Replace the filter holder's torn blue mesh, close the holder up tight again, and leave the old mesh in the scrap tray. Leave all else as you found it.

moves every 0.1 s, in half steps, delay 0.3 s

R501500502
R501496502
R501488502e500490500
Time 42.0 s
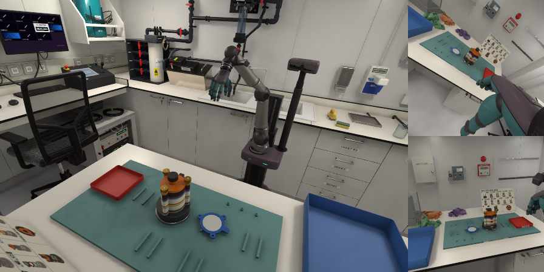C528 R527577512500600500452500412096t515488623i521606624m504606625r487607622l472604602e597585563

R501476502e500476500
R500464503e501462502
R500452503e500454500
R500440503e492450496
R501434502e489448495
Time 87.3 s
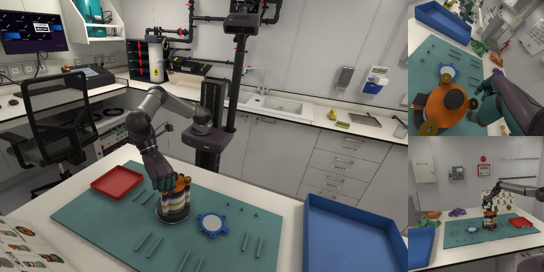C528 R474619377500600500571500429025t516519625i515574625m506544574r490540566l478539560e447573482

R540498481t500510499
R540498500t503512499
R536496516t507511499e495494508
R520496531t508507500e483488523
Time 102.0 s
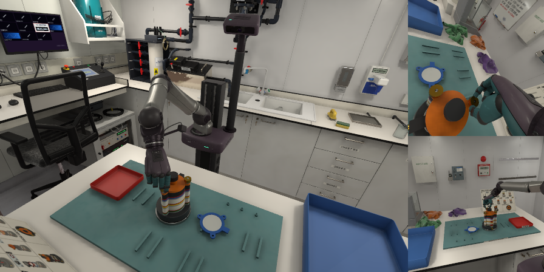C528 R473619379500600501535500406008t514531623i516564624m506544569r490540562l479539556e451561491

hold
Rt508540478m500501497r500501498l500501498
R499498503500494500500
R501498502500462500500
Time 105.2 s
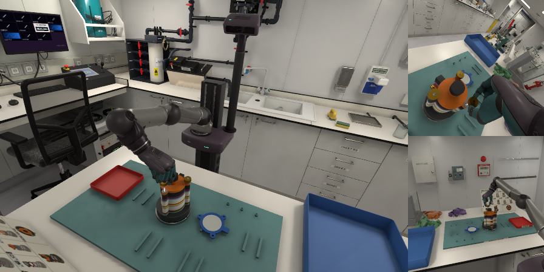C528 R473612378500600500599500483010t516529624i515564625m506545563r490543556l478542551e466586461

hold
Rt501511498i502490498
R498500505
hold
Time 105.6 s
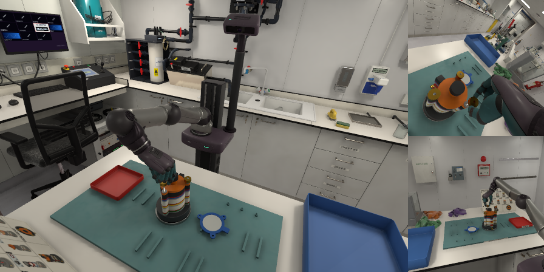C528 R473612378500600500599500483011t516529624i515564624m506545563r490543556l478542551e466586461

Rt500511497i501488497
hold
hold
hold
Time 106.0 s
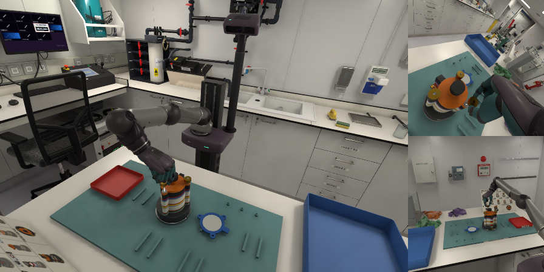C528 R472612378500600500599500483010t516529624i516565625m506545563r490543556l478542551e466586461

hold
Re504490500
hold
Re509486501
hold
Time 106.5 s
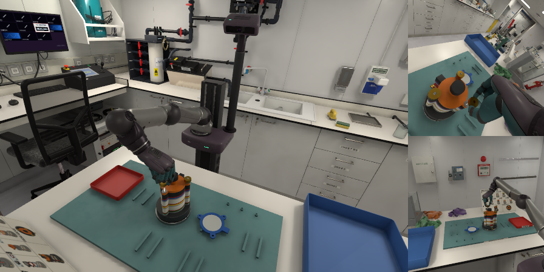C528 R472612378500600500599500483010t515529624i515565625m506545563r490543556l478542551e466586461

Re515488499
hold
Re518490497
hold
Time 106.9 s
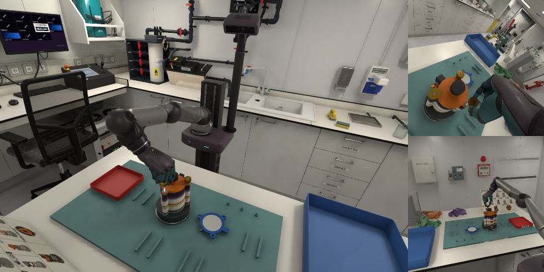C528 R472612378500600500599500483010t515529624i515565625m506545563r490543556l478542551e467584461

Re518494496
hold
Re517498494
hold
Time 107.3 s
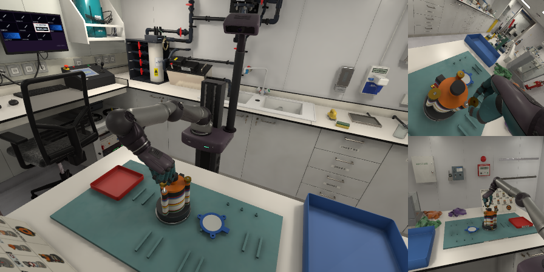C528 R472612378500600500599500483010t515529624i515565625m506545563r490543556l478542551e469582461

Re519500493
hold
Re517502494
hold
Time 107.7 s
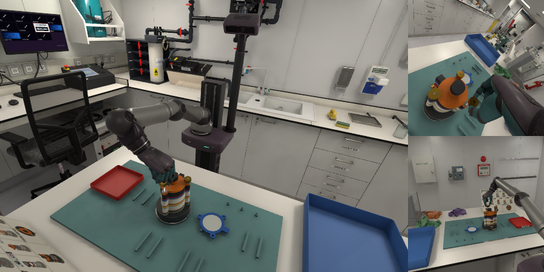C528 R472612378500600500599500483010t515529624i515565625m506545563r490543556l478542551e472581461

Re516506492
hold
Re515508490
hold
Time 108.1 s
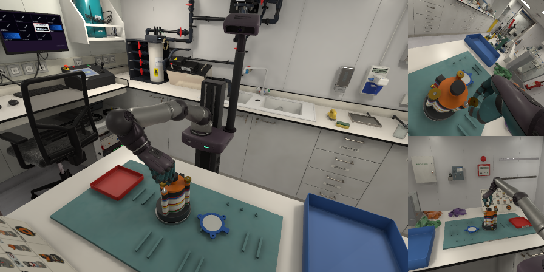C528 R472612378500600500599500483010t515529624i515565625m506545563r490543556l478542551e474580460

Re514512491
R500488504
R500474506
R477470502499516498500
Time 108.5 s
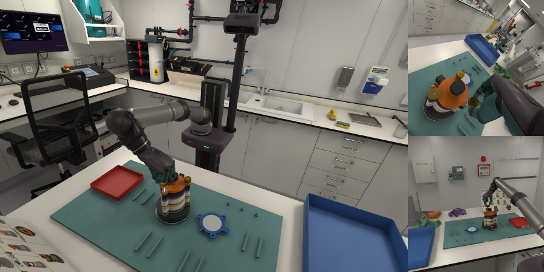C528 R472612378500600500599500483010t515529624i515565625m506545563r490543556l478542551e476580459

R443480496499538498500
R419508488499554498500
R410540487498560501500
R416570487498558501500
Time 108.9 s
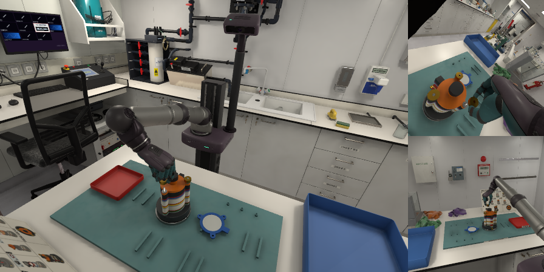C528 R472609378500600500598500481010t515529624i515565625m506545563r490543556l478542551e475584458

R440608493499542503500
R463638499e529494493
R485662501501510502500
R495666504
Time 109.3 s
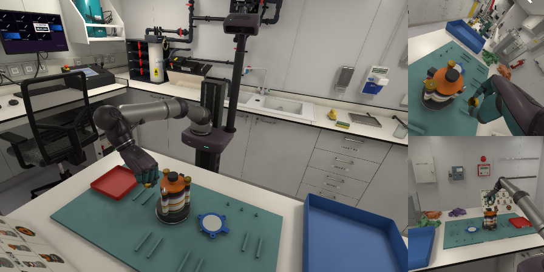C528 R459614376501600500588499452010t515529624i515565625m506545563r490543556l478542551e475577461

R500648504
R500622504
R500586504
R500558504498500501500
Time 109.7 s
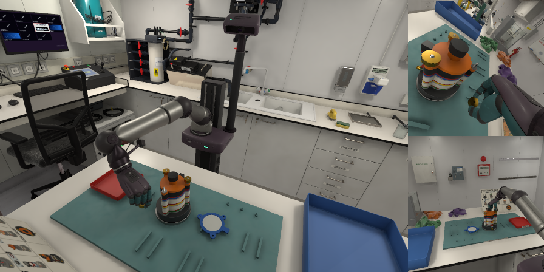C528 R454638375500600500582500443010t515529624i515565625m506545563r490543556l478542551e479577460

R500530504
hold
hold
hold
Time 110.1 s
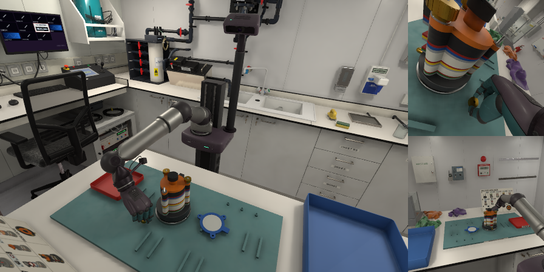C528 R454655375500600500582500443010t515529624i515565625m506545563r490543556l478542551e479582457

Rt500505499i501494499
Rt501500500i500499500
Rt500498500i500502500
Rt500496500i500504500
Rt500492500i500508500m500500502r500499502l500499501
Rm500499506r500496504l501497503
R501498502i500504500r500499505l500499504
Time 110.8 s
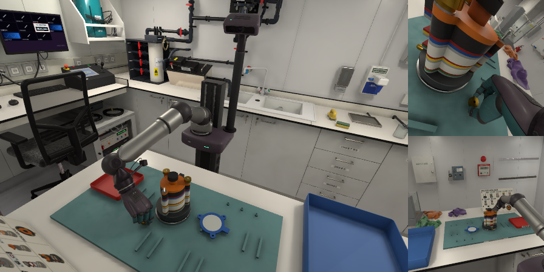C528 R454657375500600500582500443012t515528624i515566625m506545563r490543556l478542551e478582457

Rm500500506r500499503l500499503
Rm500500506r500501505l500499506
hold
hold
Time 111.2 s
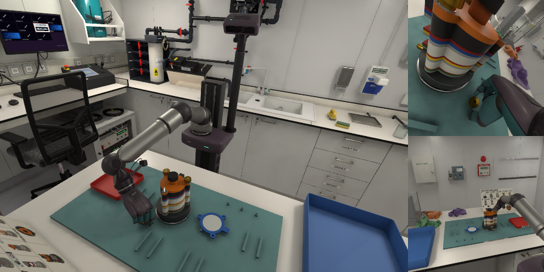C528 R454657375500600500582500443023t515521624i515573625m506544568r490540559l479540553e479582457

Rr500500502
Rm500500501
Rr500499501
R499488503r500499501
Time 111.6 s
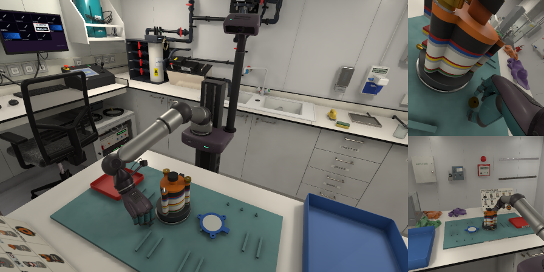C528 R454657375500600500582500443024t515520624i515573625m506544573r490541565l478539559e479582457

R499472503
R499438503e504486505
R499398503e504474511
R501360502e500468517
R501336504e491466521
R510328509500508500500e501454525
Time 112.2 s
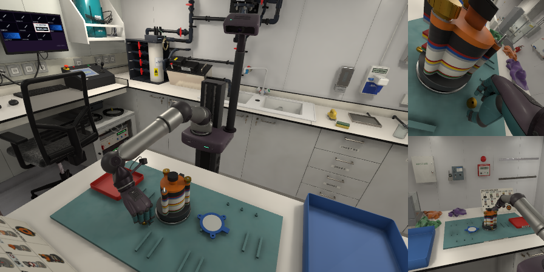C528 R454653375500600500582500443024t515520624i515573625m506543574r490540566l478539559e479581458

R526330518500522500500e529426536
R550360526500538500500
R571406535500554500500
R585448543500564500500
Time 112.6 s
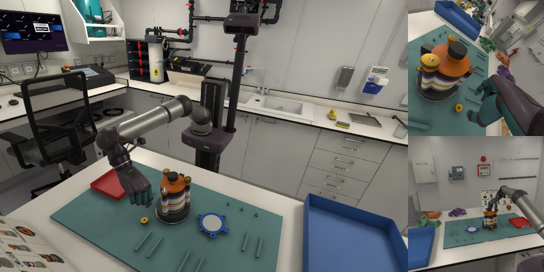C528 R454629375500600499582500442024t515520624i515573625m506543574r490540566l478539559e479574461

R594470550500576500500i500501500
R607476558500588500500
R618480564500596500500t500499500e623408640
R618490564500596500500e610432634
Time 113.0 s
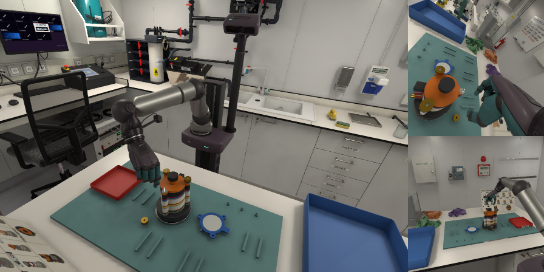C528 R464611379500600500564500423024t515520624i515573625m506543574r490540566l478539559e494556471

R605506557498584501500
R569524536498556501500
R535534519499530503500
R509528507
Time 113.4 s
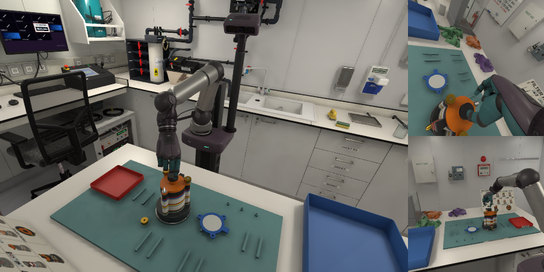C528 R483608388500600501517501401025t515519624i515574625m506543574r490540566l478539559e515541492

hold
R501504502500500500500
hold
hold
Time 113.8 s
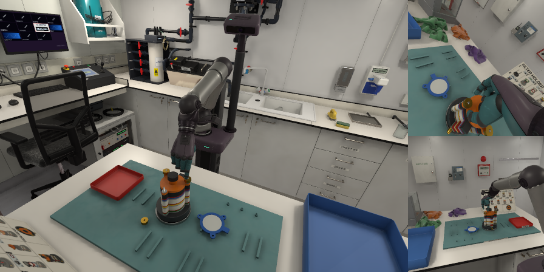C528 R491612393500600500492500400025t515519624i515574625m506543574r490540566l478539559e523539500

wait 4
R498512501
R499524498
R498534494
R496536491
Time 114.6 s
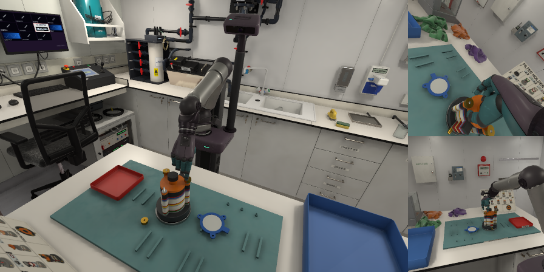C528 R492613392499600500492500400025t515519624i515574625m506543574r490540566l478539559e523539500

R487526483
R477514474499500498500
R477504466
R481500460
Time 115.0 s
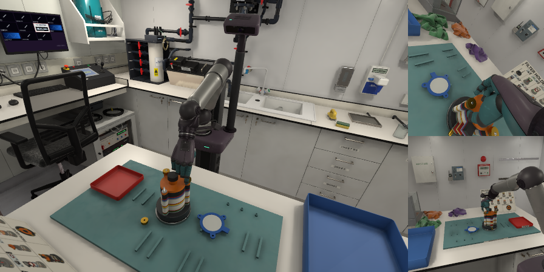C528 R492618391499600500492500400025t515519624i515574625m506543574r490540566l478539559e523540497

R495498459t500505500
R510498460t502509500
R526496467t504511500
R539496479t506509500
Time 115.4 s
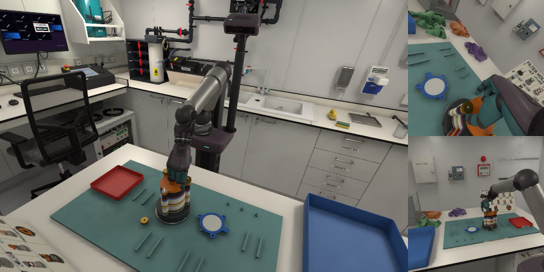C528 R488620386500600500492500400031t513512625i515574625m506543574r490540566l478539559e521543491

R547496499t507506500e529506504
R545498522t506502500
R531498537t501498500
R518498547t499496500
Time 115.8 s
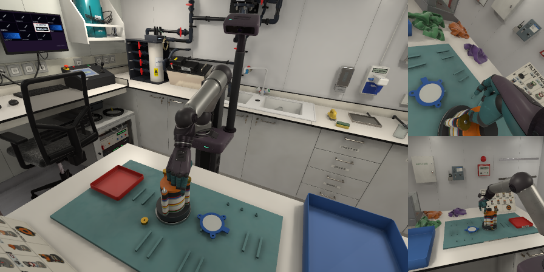C528 R491620380500600500492500400021t513523624i515574625m506543574r490540566l478539559e522546487

R501498549t498496500
R487498545t498497500
R473498536
R462498523
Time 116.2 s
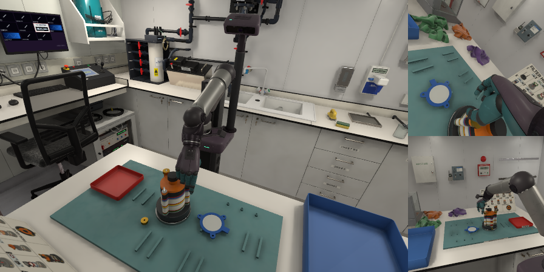C528 R497620384500600500492500400022t517522624i515574625m506543574r490540566l478539559e526544492

R460498502
R461500482
R471500468
R479498461
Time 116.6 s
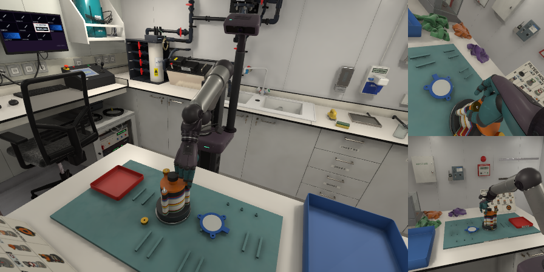C528 R494620390500600500492500400025t515519624i515574625m506543574r490540566l478539559e524541496

R493498460t500506500
R509498460t501510499
R525498465t503513499
R540496474t506513499
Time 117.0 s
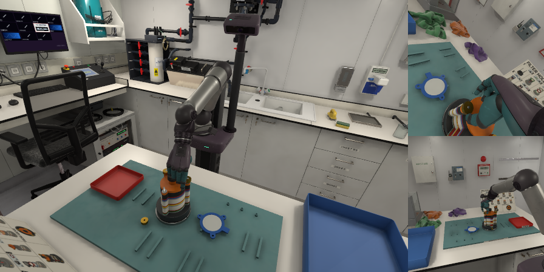C528 R488620386500600500492500400033t514511625i515574625m506543574r490540566l478539559e522543491

R548498497t508510500
R548498520t507504500e529496521
R532496539t501498501
R518496547t499495501
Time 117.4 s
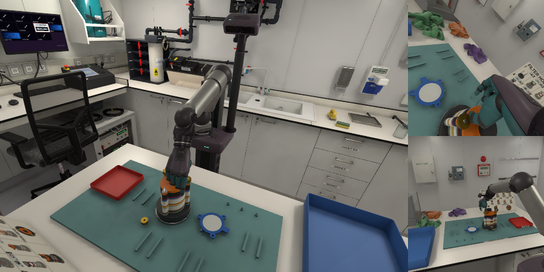C528 R490620380500600500492500400022t512522623i515574625m506543574r490540566l478539559e522546487

R499498548t498494501
R487498545
R473500536t499498500
R464498524
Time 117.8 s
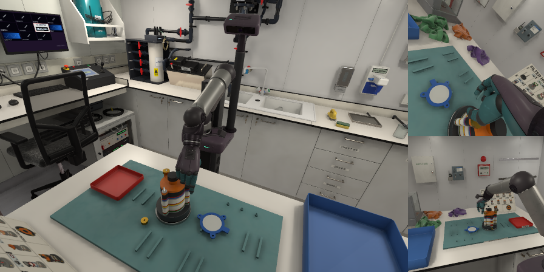C528 R497620384500600500492500400021t517523624i515574625m506543574r490540566l478539559e526544492

R460498502
R461498482
R471500468
R479498461
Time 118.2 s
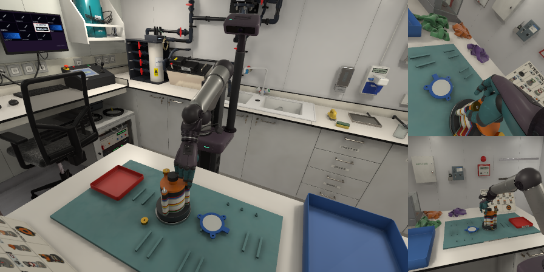C528 R494620390500600500492500400025t515519625i515574625m506543574r490540566l478539559e524541496

R492498460t499506499
R509498460t500510499
R526498467t503512499
R540498476t506511499
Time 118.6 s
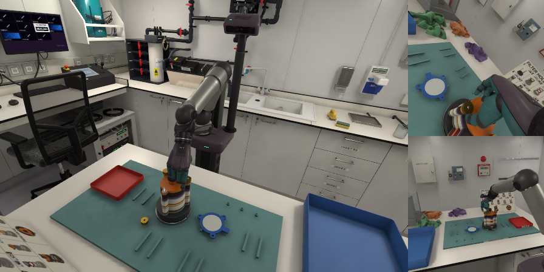C528 R488620386500600500492500400033t514511625i515574625m506543574r490540566l478539559e522543491

R548498497t508508500
R548500518t506502500e530496518
R531496537t501497501
R518496547t499495501
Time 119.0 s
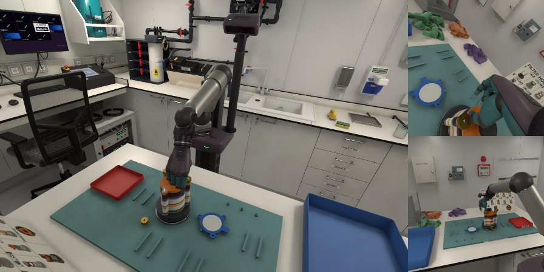C528 R490619380500600500492500400021t512523623i515574625m506543574r490540566l478539559e522546487

R499498549
R487498545
R473500536t499499500
R467498525t499499500
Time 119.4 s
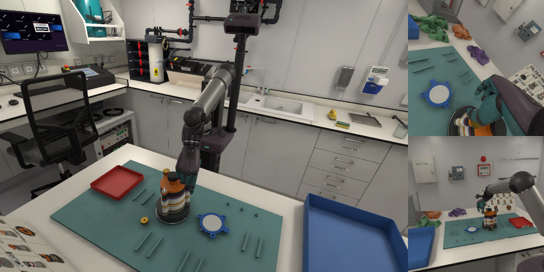C528 R497619384500600500492500400022t517522624i515574625m506543574r490540566l478539559e526544492

R471498515
R482498509
hold
hold
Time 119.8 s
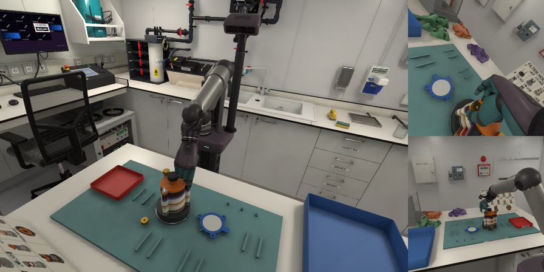C528 R494620390500600500492500400024t515520625i515574625m506543574r490540566l478539559e524541496

hold
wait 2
R488498490
R476498477501502502500
R474498465
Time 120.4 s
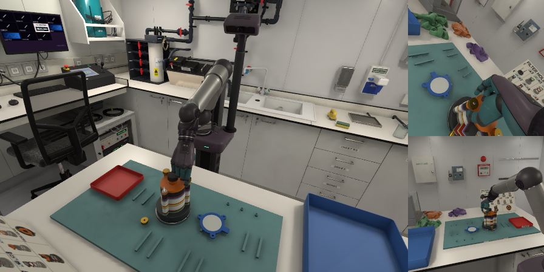C528 R492619391500600500492500400025t515519625i515574625m506543574r490540566l478539559e523540496

R481498460
R493498460t500505499
R507498461t501509499
R524498472t504511499
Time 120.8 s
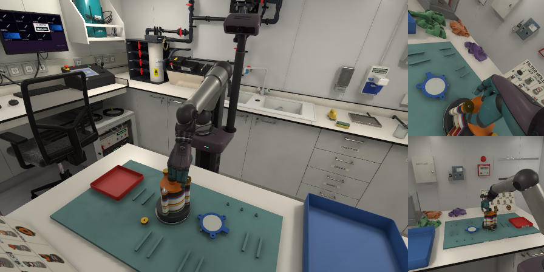C528 R489619387499600501491501400031t515513625i515574625m506544574r490540566l478539559e523542493

R534498487t506510500
R537498507499500498500t508507500
R533500524t508502500
R520500537t507497501e513486529
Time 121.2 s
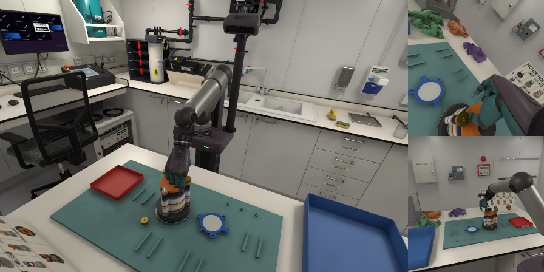C528 R489619381499600501491500400024t510520624i515574625m506543574r490540566l478539559e523545487

R506500545t504493501e508484533
R490500542t501490502
R475500535t497489502
R467498519t495489501
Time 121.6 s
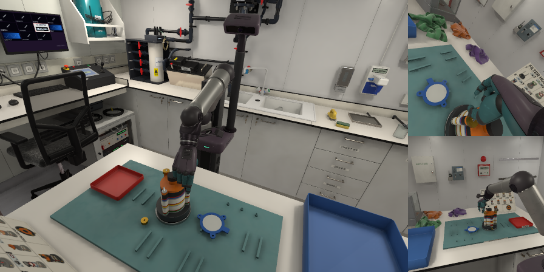C528 R494619384500600500492500400015t520529623i515574625m506543574r490540566l478539559e525544490

R462498501t492492501
R466498483t491496500
R476498471t490501500
R492498462t492506499
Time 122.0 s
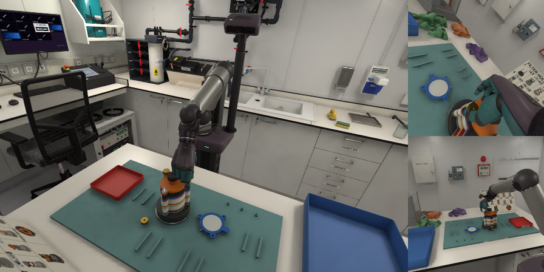C528 R492619388500600500492500400028t523516625i515574625m506543574r490540566l478539559e524542494

R507498463t496510499
R522498474t500512499
R532498488t504511499
R534498506t507509500
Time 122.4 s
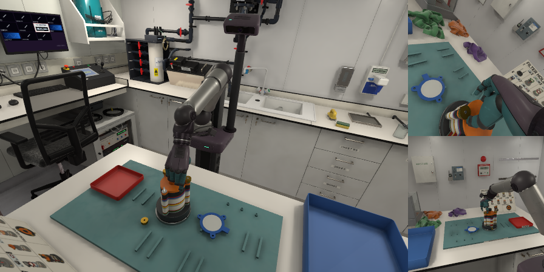C528 R488619384500600501491501400034t509510624i515574625m506544574r490540566l478539559e522544489

R532498522t509504500
R520500537t510499501
R509500546t509494502
R491502544t506489503
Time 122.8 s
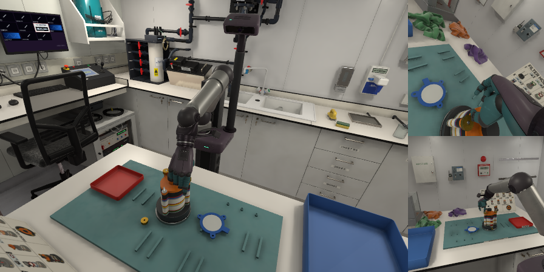C528 R492619381500600500492500400018t508526623i515574625m506543574r490540566l478539559e524546488

R477502536t501485503
R465502520t496484502e493496503
R461502504t493487501
R467500485t491493500
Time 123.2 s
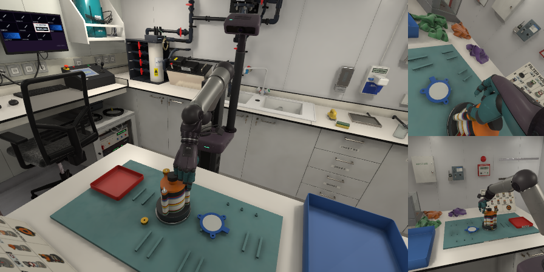C528 R494619386500600500492500400016t523528623i515574625m506543574r490540566l478539559e525543493

R476498471t490499500
R493498464t492504500
R507496463t495509500
R522498474t499512500
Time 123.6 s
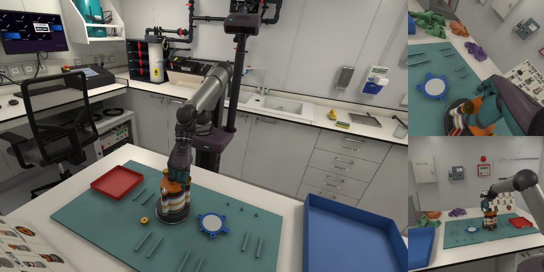C528 R489619387500600501491501400035t518509625i515574625m506543574r490540566l478539559e523542492

R531496486t504513500
R536498506t508511500
R534498521t511508500
R523500538t511501500
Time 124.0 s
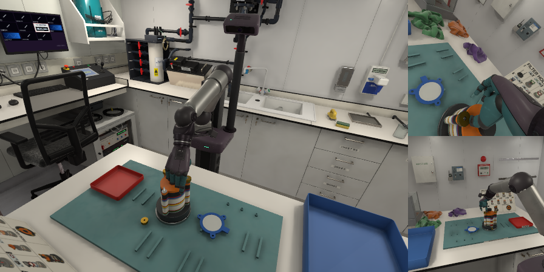C528 R489619381500600501492501400030t506514624i515574625m506543574r490540566l478539559e523545487

R509502546t510495501
R491502544t507489502
R477502536t502486503
R467500519t497484502
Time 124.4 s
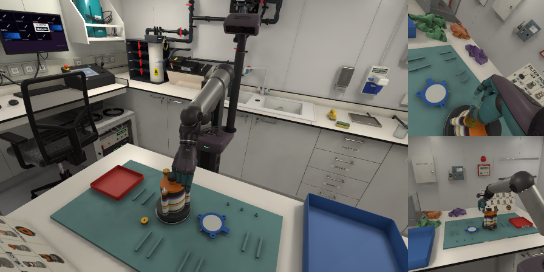C528 R494619383500600500492500400012t516532622i515574625m506544574r490540566l478539559e525544490

R463502503t493487501
R467500485t492491500
R476500471t490498500e498520467
R490498463t490504500
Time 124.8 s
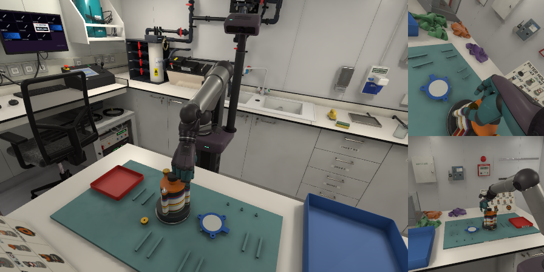C528 R492619388500600500492500400026t525518624i515574625m506543574r490540566l478539559e524542494

R506498464t492510500
R520498473t497515500
R531496486t503516500
R536496506t507514500
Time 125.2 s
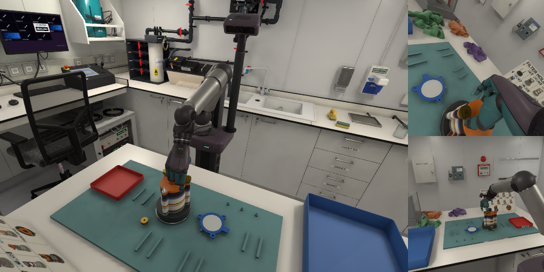C528 R488619384500600501491501400039t511505624i515574625m506544574r490540566l478539559e522544490

R532498522t509508500
R519498538t507501500
R504500544t505496501
R488500543t502493501
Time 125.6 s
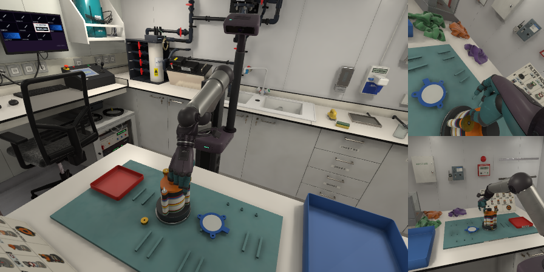C528 R492619381500600501492501400018t511526623i515574625m506544574r490540566l478539559e524546488

R474500533t498490502
R466498517t496491501
R463498499t494495500
R470500482t494499500
